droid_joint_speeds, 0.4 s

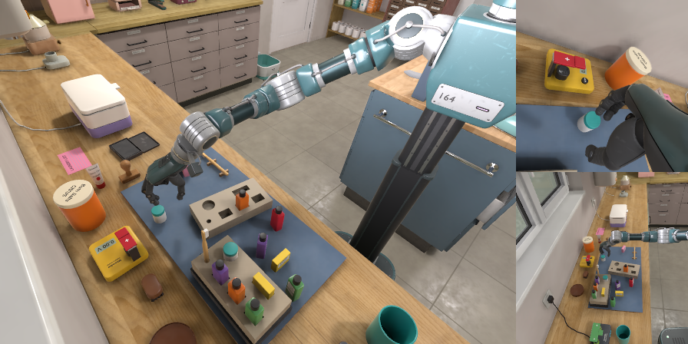R joints 34 47 -21 68 27 -65 43, 622 -495 105, 1 2 -100, 76 -64 0, 46, tips 15 16 124, 24 77 126, 6 77 126, -10 40 66, -21 39 59. Torso joints 857. Camera 880 -25 696, -59 -41 -70, -61 79 6

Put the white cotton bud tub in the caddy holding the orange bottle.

[0.25, -0.16, -0.07, -0.51, -0.03, 0.23, -0.21, 0.52, 0.000, 0.000, 0.000, 0.000, 0.000, 0.000, 0.000, 0.000, 0.000, 0.000, 0.000, 0.000, 0.000, 0.000, 0.000, 0.000]
